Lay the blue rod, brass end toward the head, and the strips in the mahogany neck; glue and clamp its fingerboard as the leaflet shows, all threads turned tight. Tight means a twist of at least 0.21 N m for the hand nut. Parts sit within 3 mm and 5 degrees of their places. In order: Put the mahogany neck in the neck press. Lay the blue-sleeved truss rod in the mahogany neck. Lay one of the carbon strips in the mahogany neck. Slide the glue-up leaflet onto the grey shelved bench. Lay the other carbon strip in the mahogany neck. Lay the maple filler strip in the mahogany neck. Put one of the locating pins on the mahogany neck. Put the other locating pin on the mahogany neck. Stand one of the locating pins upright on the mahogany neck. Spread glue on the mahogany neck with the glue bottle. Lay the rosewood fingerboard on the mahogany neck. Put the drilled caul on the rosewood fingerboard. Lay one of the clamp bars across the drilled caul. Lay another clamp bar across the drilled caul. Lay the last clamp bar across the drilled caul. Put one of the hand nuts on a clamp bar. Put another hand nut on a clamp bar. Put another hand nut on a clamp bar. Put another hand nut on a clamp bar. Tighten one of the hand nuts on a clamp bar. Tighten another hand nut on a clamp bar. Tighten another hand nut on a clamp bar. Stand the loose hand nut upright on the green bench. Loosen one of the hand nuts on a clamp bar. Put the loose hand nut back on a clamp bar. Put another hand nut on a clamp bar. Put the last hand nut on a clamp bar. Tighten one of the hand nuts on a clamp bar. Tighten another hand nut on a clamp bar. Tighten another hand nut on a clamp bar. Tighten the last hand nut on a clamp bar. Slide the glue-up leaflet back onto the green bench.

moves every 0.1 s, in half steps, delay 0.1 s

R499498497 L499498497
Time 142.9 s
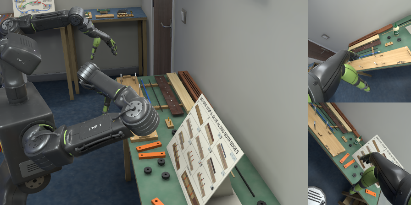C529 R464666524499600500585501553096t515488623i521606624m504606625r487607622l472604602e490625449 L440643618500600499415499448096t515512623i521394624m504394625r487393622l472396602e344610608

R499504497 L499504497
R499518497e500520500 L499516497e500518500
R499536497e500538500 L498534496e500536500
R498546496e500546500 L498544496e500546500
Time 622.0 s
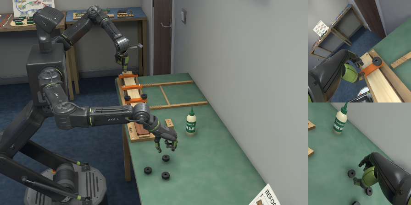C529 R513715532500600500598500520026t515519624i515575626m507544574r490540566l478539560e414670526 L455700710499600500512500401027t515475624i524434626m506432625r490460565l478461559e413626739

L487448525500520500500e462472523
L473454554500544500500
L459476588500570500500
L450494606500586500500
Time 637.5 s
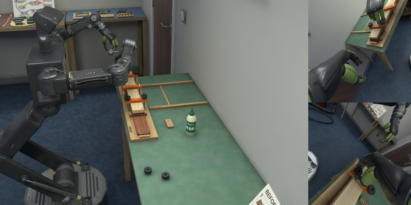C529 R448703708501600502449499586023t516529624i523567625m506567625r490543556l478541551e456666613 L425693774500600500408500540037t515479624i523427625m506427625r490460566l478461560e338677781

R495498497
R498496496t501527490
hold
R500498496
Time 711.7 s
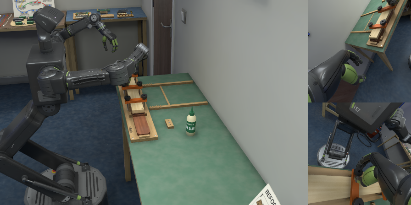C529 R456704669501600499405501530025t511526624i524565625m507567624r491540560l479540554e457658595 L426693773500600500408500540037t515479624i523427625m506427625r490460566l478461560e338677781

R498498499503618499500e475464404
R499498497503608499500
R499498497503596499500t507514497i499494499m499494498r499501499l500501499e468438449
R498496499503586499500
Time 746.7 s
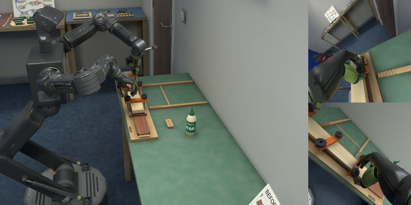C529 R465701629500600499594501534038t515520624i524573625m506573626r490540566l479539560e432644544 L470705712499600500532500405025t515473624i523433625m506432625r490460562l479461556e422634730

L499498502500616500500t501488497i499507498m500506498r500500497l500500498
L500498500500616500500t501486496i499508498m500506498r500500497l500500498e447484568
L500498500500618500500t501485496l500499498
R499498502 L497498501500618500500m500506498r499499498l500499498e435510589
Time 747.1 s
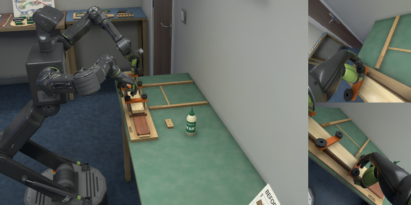C529 R464701630500600499594501534038t515520624i524573625m506573626r490540566l479539560e432644544 L470705712499600500448499415025t515473624i523434625m506433625r491460559l479461553e412628742

L497498501498616499500
L497498501498608499500l500499499e434532582
L497498501500600500500r500499499
L498498499501590498500
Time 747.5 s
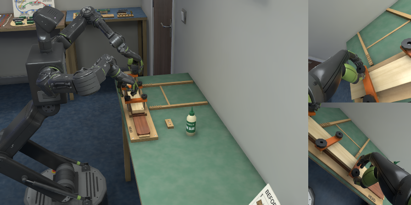C529 R465701630500600499594500534038t515520624i524573625m506573626r490540566l479539560e433644545 L470705712499600500402499481025t515473624i524434626m506433625r490459557l479459552e398632760

L498498499498580499500
L498498499498574499500r500498499l500499499
L498498499500572500500e491556530
L498498499500574500500e505578527
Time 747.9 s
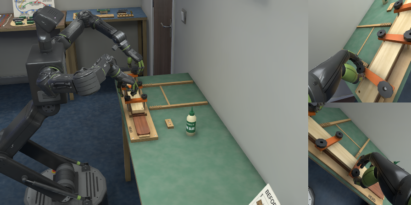C529 R464701630500600499594500534038t515520624i524573625m506573626r490540566l479539560e433644545 L470705712500600500408500540025t515473625i524434626m506433625r490458556l478458551e391640769

L498498499500576500500e515584517
L498498499501578498500
L498498499501586498500
L498498499500594500500
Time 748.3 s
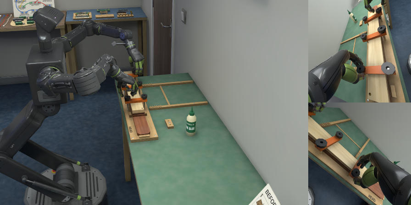C529 R465701630500600499594501534038t515520624i524573625m506573626r490540566l479539560e433644545 L470705712500600500444500583025t516473625i524434626m506433625r490457556l478458551e394656773

L498500499500602500500
L498500499500610500500e581516440
L498498499500616500500
L498498499503620499500t501486496i499507498e584500411
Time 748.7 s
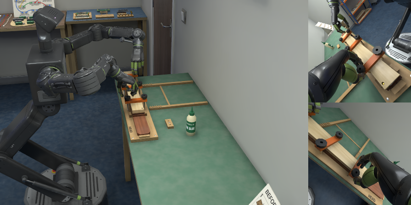C529 R465701630500600499594500534038t515520624i524573625m506573626r490540566l479539560e433644545 L470705712500600499518501598025t516473625i524434626m506433625r490457556l478458551e407662764

L498498499503608499500t500493498i500503499m500503499
L498498499502590501500t500501500i500499500m500499500
L497498498502578501500t499502500i500498500m500497500e543482432
L497498501503562499500t499504500i500496500m500495500e526466448
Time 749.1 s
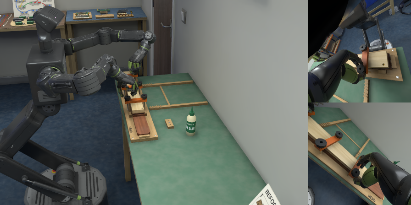C529 R465701630500600499594501534038t515520624i524573625m506573626r490540566l479539560e433644545 L470705712500600497580502560027t517475625i524433626m506432625r490457556l478458551e422662748

L497498501504532498500t499505500i500494500m500495500r500502502l500501502
Lt499504500m500497500r500501504l500501503
Lt499502500i500498500r500503505l501502506
L498498503502500501500t499500500r500501506l500501504
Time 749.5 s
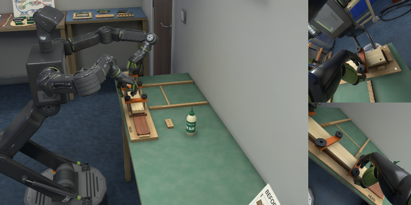C529 R464701629500600499594500534038t515520624i524573625m506573626r490540566l479539560e432644544 L470705711500600498591501542038t516480625i524427626m506427625r490458559l478459553e425658742

Lr500500504l500500503
Lr500499503l500500502
L497498501501478498500r500500502
L498498503501432498500r500500502e472500548
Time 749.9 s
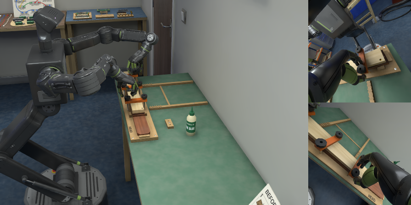C529 R465701630500600499594501534038t515520624i524573625m506573626r490540566l479539560e432644544 L470705712500600499590501543038t515480625i524427626m506427625r490459564l478460558e425658742

L497498505500396500500l501500501
L495498504498384499500r500500501e431496591
L496498502498380499500
L497496501498380499500l500501501e414486580
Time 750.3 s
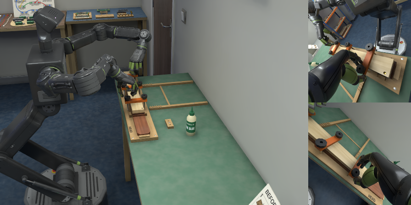C529 R465701630500600499594500534038t515520624i524573625m506573626r490540566l479539560e432644544 L470705712500600500537500593038t515480625i524427626m506427625r490459566l479460559e415658756

L497496498498386499500
L497496498498394499500e428472547
L498496499498402499500
L499496497498414496500e454458516
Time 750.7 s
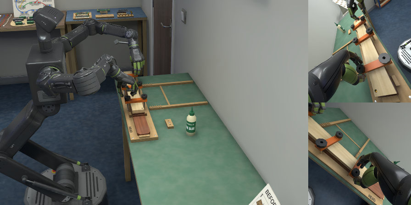C529 R464701630500600499594501534038t515520624i524573625m506573626r490540566l479539560e432644544 L470705712499600500457499590038t515480625i524427626m506427625r490459566l479461559e398653769

L499496497499426497500e469444500
L498496499498430499500
L497496498500432500500
L497498498500432500500e501466484
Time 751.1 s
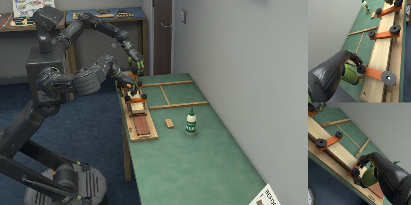C529 R465701630500600499594501534038t515520624i524573625m506573626r490540566l479539560e433644545 L470705712500600500415500553038t515480625i524427626m506427625r490459566l479461560e391643770

L499498497500432500500e513494491
L500498500500428500500e525518494
L500498500500414500500e542526486
L500498500500400500500
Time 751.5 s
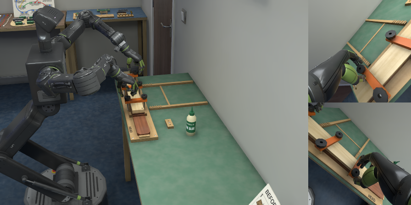C529 R465701630500600499594500534038t515520624i524573625m506573626r490540566l479539560e433644545 L470705712499600500400499503038t515480625i524427626m506427625r490459566l479461560e393640768

L499498497501390498500
L499498497501384498500
L498498499500380500500e575480410
L500498500501380503500e567478405
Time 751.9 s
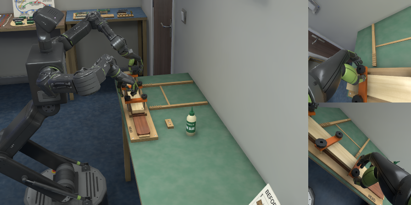C529 R465701630500600499594500534038t515520624i524573625m506573626r490540566l479539560e433644545 L470705712500600499430499429038t515480625i524427626m506427625r490459566l479461560e407639757

L497498501501382503500
L496498500501382503500t500495500i500505500m500503500e551496416
L497500501501380503500t500494500i500506500m500504500e541496420
L497496501500384500500t500494500i500506500m500504501e531496428
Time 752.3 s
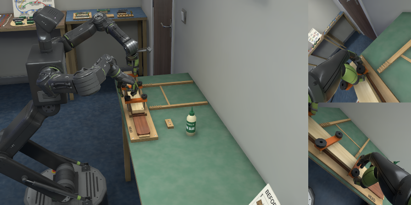C529 R465701630500600499594500534038t515520624i524573625m506573626r490540566l479539560e433644545 L470705712499600499511499401033t515477625i524430626m506429625r490459566l479461560e419637739

L497498501500422500500t500495500i500505500m500505501
L497496501500472500500t500499500i500501500m500505500
L496498502500534500500t501495499i499504499m500502499
L497498501500586500500t502489497i499506498m500504497r500500498l500499498
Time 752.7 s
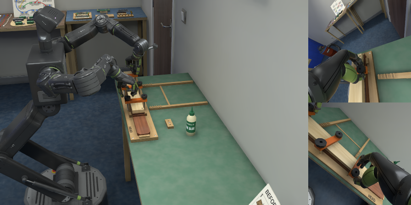C529 R465701630500600499594501534038t515520624i524573625m506573626r490540566l479539560e433644545 L470705712499600499551500414027t514475625i524433626m506433626r490459566l479461560e424637730

L497498501500612500500t501484495i499508497m500505497r500500497l501500497
L497498501500618500500t500485496i499508498l501499497
L497498501500618500500m500506498r500500497l501499498
L499496502498618499500r500500497l500500498e442496581
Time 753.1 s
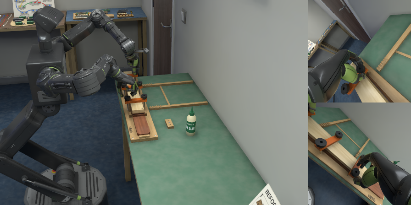C529 R464701629500600500594500534038t515520624i524573625m506573626r490540566l479539560e432644544 L470706712499600500472500404025t516473624i524434625m506433625r490459563l479460556e417632740

L499496502498618499500l500500498
L497498501500616500500t500485496r500500497l500500498e430522588
L497496501500610500500
L497496501498604499500t499485496r500499497l500499498e437532566
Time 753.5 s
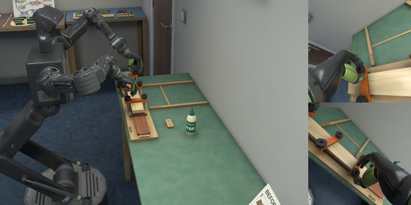C529 R464701630500600499594501534038t515520624i524573625m506573626r490540566l479539560e433644545 L470706712499600500408499460024t516473624i524434625m506433625r490460560l479460554e403634757

L499498502498594499500
L499496502498582499500
L499496502498574499500r499499498l500499498
L499498502498572499500
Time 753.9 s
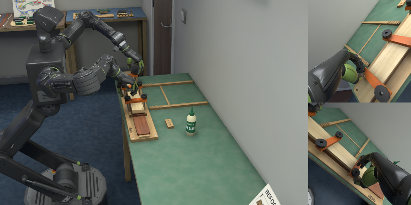C529 R465701630500600499594500534038t515520624i524573625m506573626r490540566l479539560e432644545 L470705712500600500404500526024t515473624i524434626m506433625r491459557l479459552e392641769

L500496500500572500500e503558518
L500496500500574500500e516570512
L499498502499578502500
L499498502499584502500
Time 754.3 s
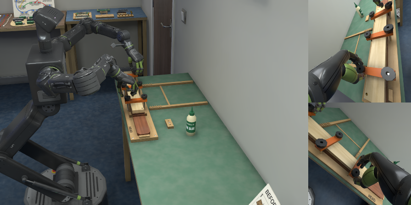C529 R465701630500600499594500534038t515520624i524573625m506573626r490540566l479539560e433644545 L470705712501600501432500573024t516473624i524434626m506433625r490458556l478458551e392652773

L500498500499590502500
L498498499499600502500t497486496i499509497r500499500
L498498499501612503500e581516440
L498498499501618503500t494487496
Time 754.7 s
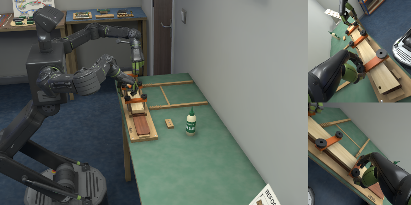C529 R465701630500600499594501534038t515520624i524573625m506573626r490540566l479539560e433644545 L470705712501600500494500600024t518472624i524433626m506433625r490458556l478458551e402660768

L497498498499620502500
L498498499499608502500t496494498i499505499m500503499e574498412
L498498499501592503500t499500500i500499500m500501500
L499498497500580500500t500502500i500496500m500498500
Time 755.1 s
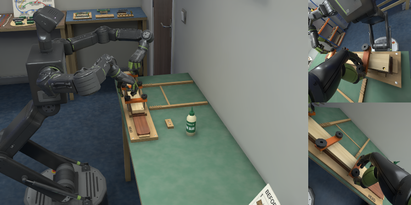C529 R465701630500600499594500534038t515520624i524573625m506573626r490540566l479539560e433644545 L470705712500600499569501572024t519472624i524434625m506433625r490457556l478458551e419661752

L499498497500564500500t499504500i500494500m500496500e530478445
L497498498503536499500t498506500i500494500m500494500r500501502l500501501
Lt497505500m500497500r500501504l501502505
L496500502t497503500i499499500l500501504
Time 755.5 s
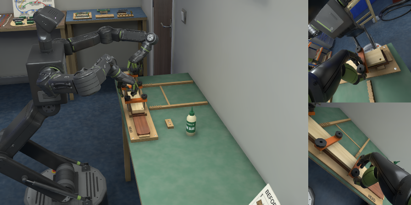C529 R465701629500600499594501534038t515520624i524573625m506573626r490540566l479539560e432644545 L470705712500600499591500542035t518478624i525427625m506428625r490458557l478459551e425658742

Lr500501506l501502504
L499500502500484500500l500501504
L497498501500446500500t499500500r500501505l501501504
L496498502500414500500r500500502e460500563
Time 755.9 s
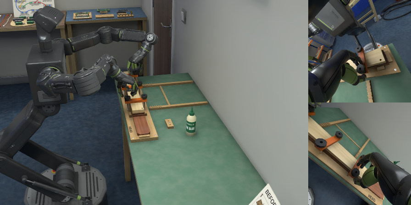C529 R465701630500600499594500534038t515520624i524573625m506573626r490540566l479539560e432644544 L470705712500600499587500550037t516479624i524427625m506428625r490459563l478461557e425658743

L496496502498402499500r500500502
L496496502498400499500l500500501e438492576
L497496501498400499500
L498496499498400499500
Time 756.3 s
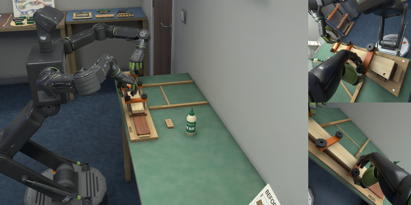C529 R464701630500600499594500534038t515520624i524573625m506573626r490540566l479539560e432644544 L470705712500600500532500595037t515479624i524427625m506428625r490459566l479461559e414658757

L498498499498400499500e429484557
L498496499498402499500t500495500i500504500m500505500
L497496498498404499500
L497496498499416497500i500504500m500505500e452462520
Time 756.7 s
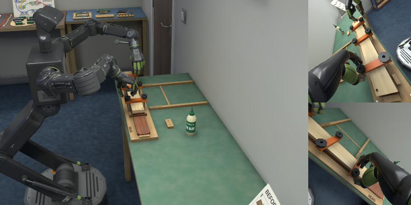C529 R464701630500600499594501534038t515520624i524573625m506573626r490540566l479539560e432644544 L470705712499600500461499592032t515477624i524429625m506430625r490459566l479461560e399654769

L497496498498452496500t500496500i500504500m500502500
L498496499498490499500t500496500i500504500m500499500
L500500500500530500500t500501500i500502500m500501500
L498500499500560500500t500495499m500504499r500500499l500500499
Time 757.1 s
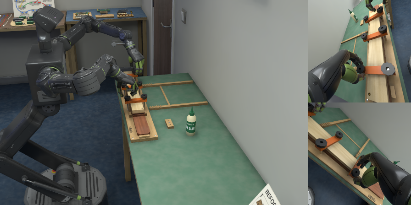C529 R464701630500600499594500534038t515520624i524573625m506573626r490540566l479539560e433644545 L470705712500600500438500579027t515474625i524433626m506431625r490459566l479461560e393649772

L497498501500572500500t500489497i499504499m500506498r500500497l501500498e543526480
L497498501500568500500t500491498m500504499r500500498
L498498499500542500500t499499500i500501500m500501500r500500501l500500501
Lt499503500i500499500m500497500
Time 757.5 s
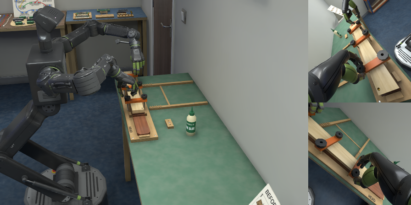C529 R465701630500600499594501534038t515520624i524573625m506573626r490540566l479539560e433644545 L470705712500600499482501598026t517473624i523432625m506433625r490459564l479461558e400655768

L497498498500502500500t498505500i500497500m500495500
hold
Li500497500
Li500499500
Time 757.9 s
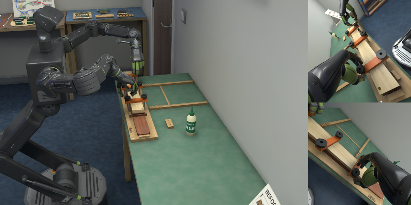C529 R464701630500600499594500534038t515520624i524573625m506573626r490540566l479539560e433644545 L470705712500600499484501599034t516478624i523429626m506429625r490459566l478461560e402656768

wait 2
L497496501t500493500i500508500m501507500
Lt500488500i500512500m501512500
Lt500493500i500506500m500506500
Lt500491498i499503498m500503498r500500499l501499499
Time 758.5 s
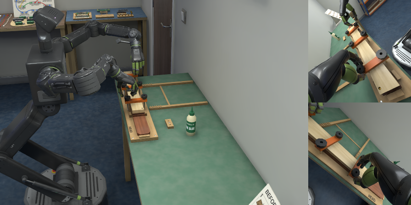C529 R465701630500600499594501534038t515520624i524573625m506573626r490540566l479539560e432644545 L470705712500600499484501599026t515474625i524434626m507433626r490459566l478461560e402656768

Lt502480493i498508496m499507495r500500497l501500497
Lt503471489i498513495m499512494l501500497
L498498499500504500500r500500497l501500497
L498498499500518500500t503472489i498516495m500515494r500500497l501500497
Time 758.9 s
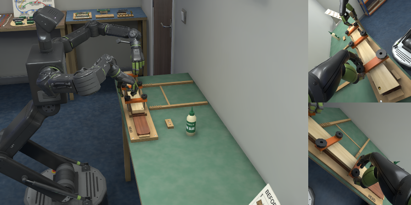C529 R465701630500600499594501534038t515520624i524573625m506573626r490540566l479539560e433644545 L470705712500600499484501599024t516472624i523434625m506433625r490459563l479461557e402656768

L498498499500532500500
L498498499500538500500r500500497l500500498
L497498498500540500500e530502474
L496496500500542500500t497472490m500513495r500499497l500499498
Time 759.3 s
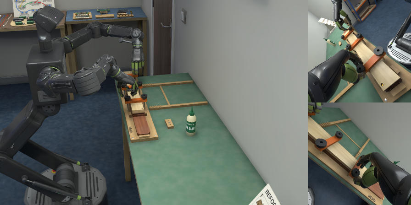C529 R465701630500600499594501534038t515520624i524573625m506573626r490540566l479539560e433644545 L470705712500600499504501600023t519472624i524434625m506435625r490460560l479461554e406657765

L494496501500542500500
L494498501500542500500t493472489m500512495
L494498501500538500500r499499498l500499499
L497498501501522498500
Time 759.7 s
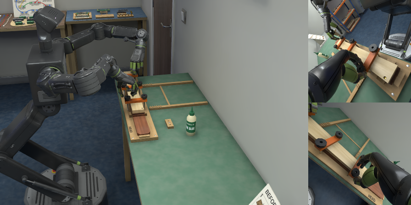C529 R465701630500600499594500534038t515520624i524573625m506573626r490540566l479539560e432644544 L470705712500600499533501594022t522471624i523434625m506435625r490459558l479460552e412658759

Lt491473489
L500498500502502501500r500499499l500499499
hold
Lt489473490
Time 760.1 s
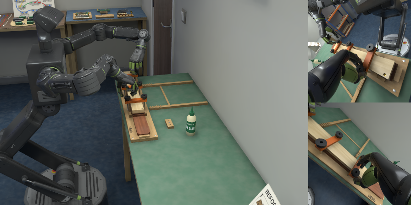C529 R464701630500600499594500534038t515520624i524573625m506573626r490540566l479539560e432644545 L470705712500600499542501591021t522471624i523435625m505435625r490458556l478459551e414658757

hold
hold
L500498500500522500500t488473489i499514496
L500498500500540500500e526496467
L500498500500548500500t487473489
